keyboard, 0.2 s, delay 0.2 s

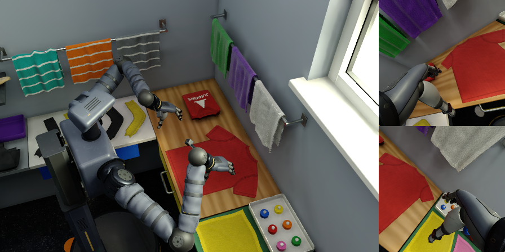R 107 1311 962, 0 100 0, 87 0 49, 96, tips 15 -12 123, 21 106 124, 4 106 125, -13 107 122, -28 104 102. L -105 1340 1297, 0 100 0, -87 0 -49, 96, tips 15 12 123, 21 -106 124, 4 -106 125, -13 -107 122, -28 -104 102. Base. Camera 2397, 0 73 69, 100 1 0

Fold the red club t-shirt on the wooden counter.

B 29 -1 -4.0
